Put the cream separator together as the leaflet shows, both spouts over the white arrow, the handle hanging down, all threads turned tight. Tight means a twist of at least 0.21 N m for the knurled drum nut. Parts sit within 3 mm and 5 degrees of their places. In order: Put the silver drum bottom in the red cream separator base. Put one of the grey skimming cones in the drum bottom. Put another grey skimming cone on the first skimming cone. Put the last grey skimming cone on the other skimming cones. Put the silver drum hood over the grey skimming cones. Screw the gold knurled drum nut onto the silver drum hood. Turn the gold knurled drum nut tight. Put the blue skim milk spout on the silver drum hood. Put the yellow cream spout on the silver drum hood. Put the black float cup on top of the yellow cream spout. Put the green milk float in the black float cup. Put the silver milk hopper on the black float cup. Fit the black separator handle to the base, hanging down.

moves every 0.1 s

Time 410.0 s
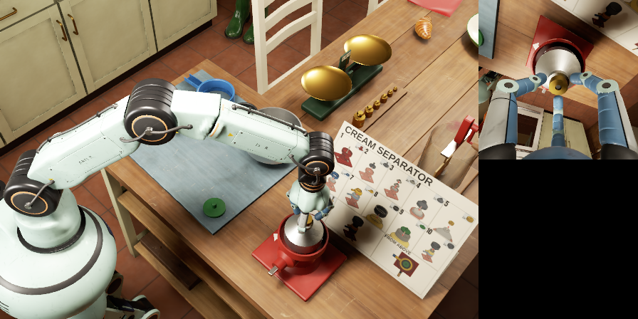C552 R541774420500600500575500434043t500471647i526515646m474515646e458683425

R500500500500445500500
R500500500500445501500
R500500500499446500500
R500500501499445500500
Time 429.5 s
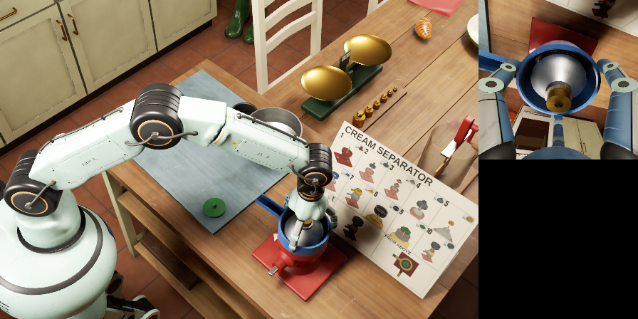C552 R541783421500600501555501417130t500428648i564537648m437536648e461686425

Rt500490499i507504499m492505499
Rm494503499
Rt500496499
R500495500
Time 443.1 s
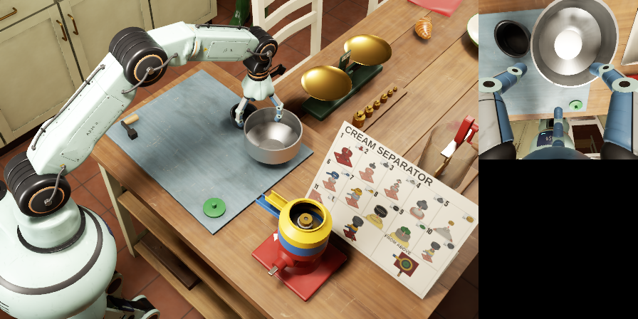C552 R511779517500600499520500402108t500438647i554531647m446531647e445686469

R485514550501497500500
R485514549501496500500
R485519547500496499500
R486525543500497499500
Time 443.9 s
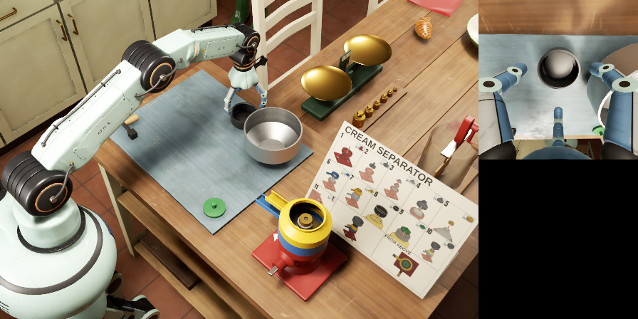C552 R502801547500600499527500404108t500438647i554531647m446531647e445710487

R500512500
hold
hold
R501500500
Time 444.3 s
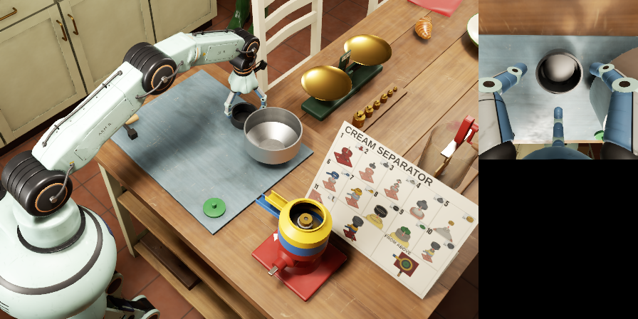C552 R502804547500600500527500404108t500438647i554531647m446531647e445711488

hold
hold
R500501500
R501506500
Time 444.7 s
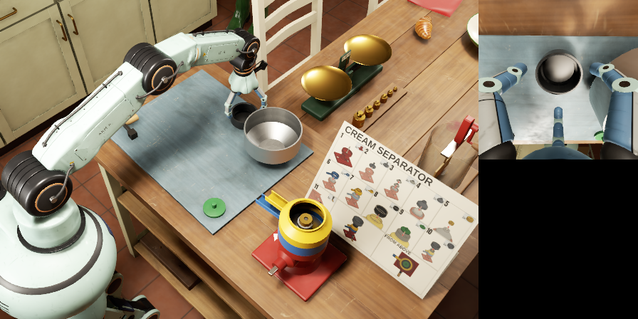C552 R502805547500600500527500404108t500438647i554531647m446531647e445711488

R503513500
R503519500
R502521500t500508500i496498500m504498500
R500517500i491495500m509495500
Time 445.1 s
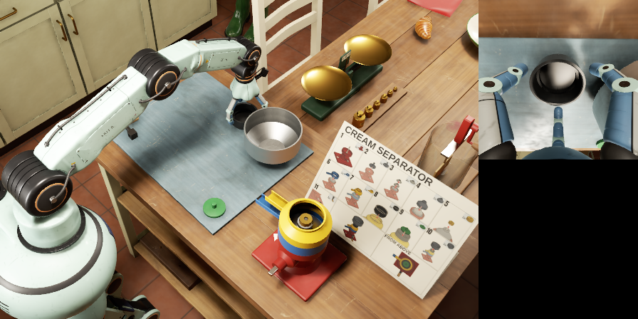C552 R503813547500600500527500404104t500441647i552530647m448530647e447717489

R500512500i491495500m509495500
Rt500498500i500500499m499500500
Rt500503500i495497500m505497500
R500500500t500512499i486492499m514491499
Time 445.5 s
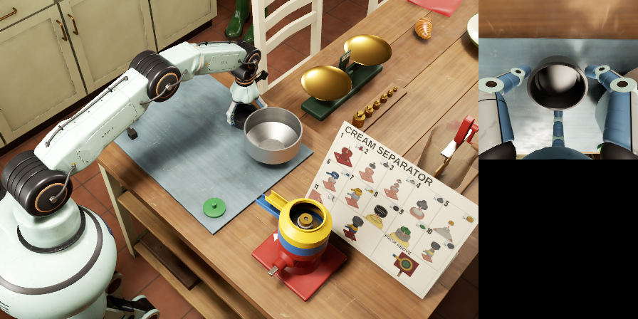C552 R503815547500600500527500404095t500444647i548527647m452528647e447718489

Rt500522497i474485496m527484495
Rt500521497i476486495m525485495
hold
Rt500519498i478487496m523486496
Rt500517498i480488496m521487496
R500499500t500516499i482490497m520488497
R500492500t500515499m519488497
R500482500i483490497
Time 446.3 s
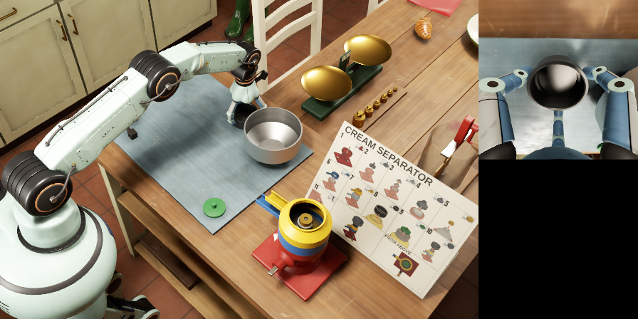C552 R503814547500600500527500404087t500448647i544525647m455526647e447718489

R500469500
R500458499
R500451499t500516498i482490497
R500449497
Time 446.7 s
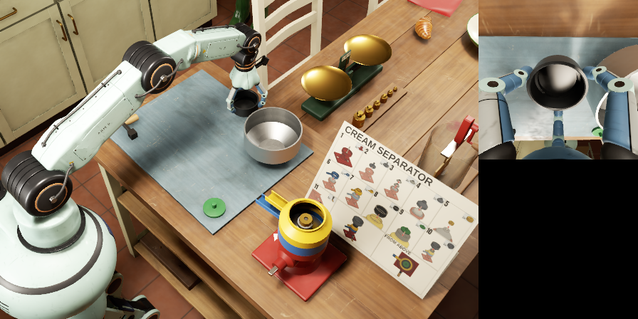C552 R503800547500600500527500404087t500448647i544525647m455526647e445708487

R503454487
R507463475
R511475462
R514483454
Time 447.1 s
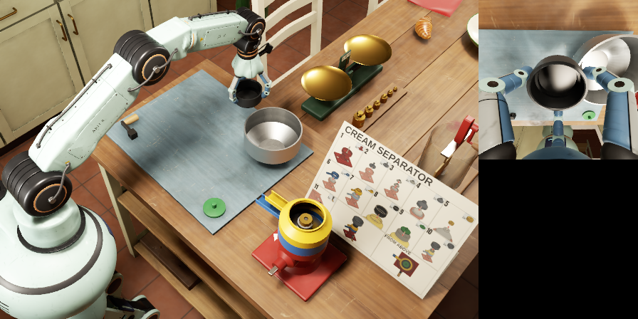C552 R506780537500600500527500404087t500448647i543525647m455526647e444695479

R515486451
R515486451
R515486451
R515486450
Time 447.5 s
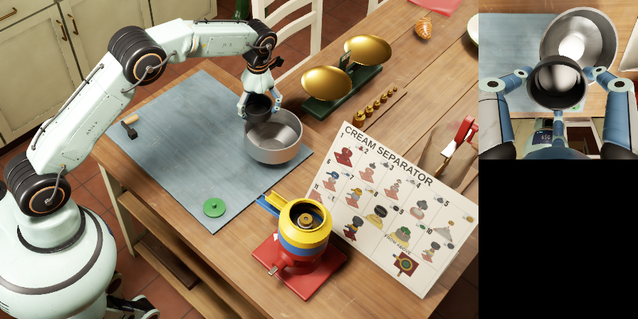C552 R513774515500600501527501404087t500448647i543525647m455526647e444684467

R514487451
R514487452
R515486451
R515486451
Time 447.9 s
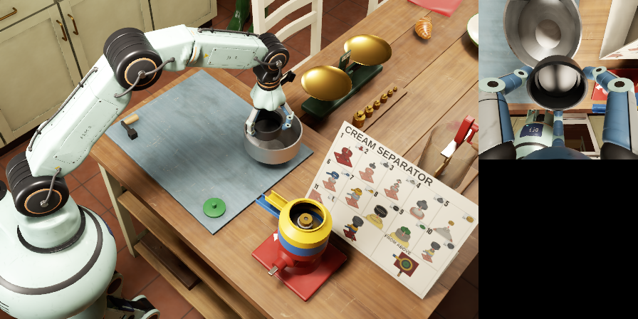C552 R518769496500600501527501404087t500448647i543525647m455526647e445677456

R515487451t500515498i483490497m518488497
R515486451
R514486451499500500500
R515486450
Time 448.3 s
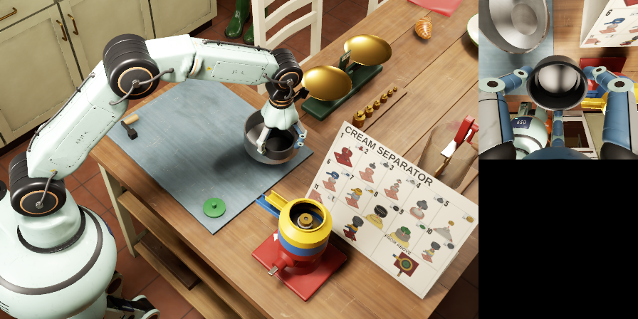C552 R526762471500600501527501404087t500448646i543525647m455526647e446674446

R515487451
R515488451
R515490450
R515493449
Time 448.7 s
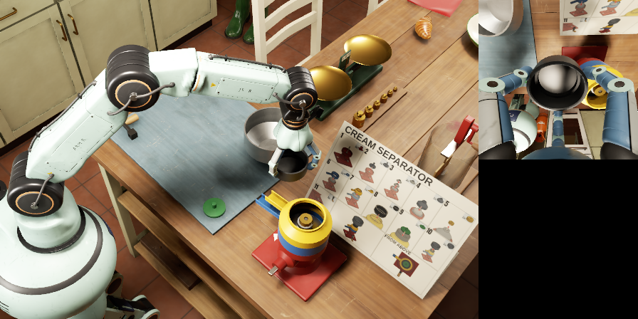C552 R532757449500600501527501404087t500448646i543525647m455526647e448674437

R515496449
R514498451
R514498453
R512500460
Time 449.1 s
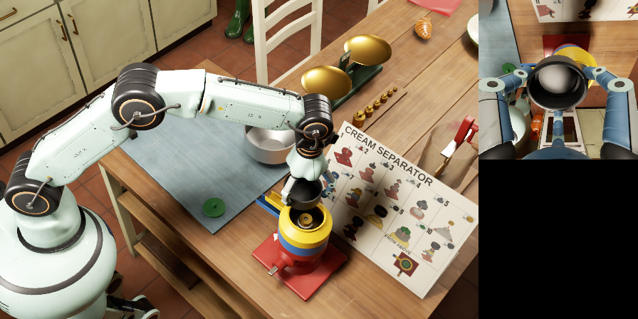C552 R539756427500600501527501404087t500448646i543525647m455526647e453677428

R508504475
R503507490
R501505497
hold
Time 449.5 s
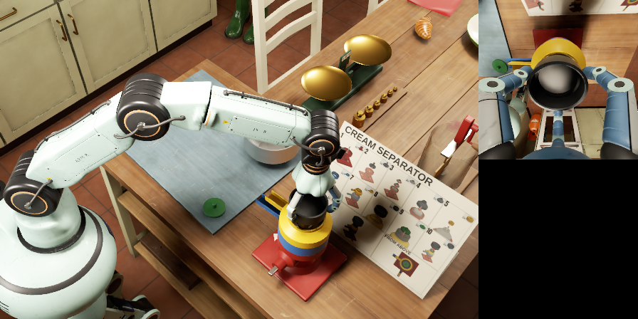C552 R541758420500600500527500404087t500448646i543525647m455526647e455680425

R500500500
hold
hold
R500504500
R501509500
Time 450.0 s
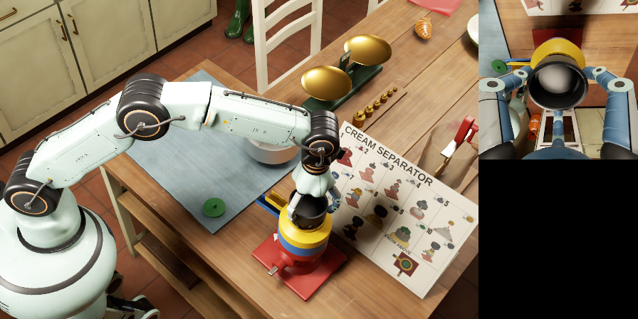C552 R541759420500600500527500404087t500448646i543525647m455526647e456680425

R501510500
R500509500
R500508500
R500507500
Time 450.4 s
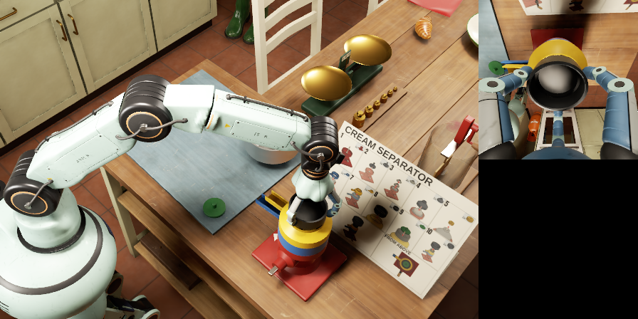C552 R541763420500600500527500404087t500448646i543525647m455526647e456681425

R500504500
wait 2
R500500500t500507500i492495499m509494499
Rt500499500i500500501m500500501
Rt500498500i502501500m498501500
Rt500496500i503502500m497502500
R500500500t500491500i509505500m492505500
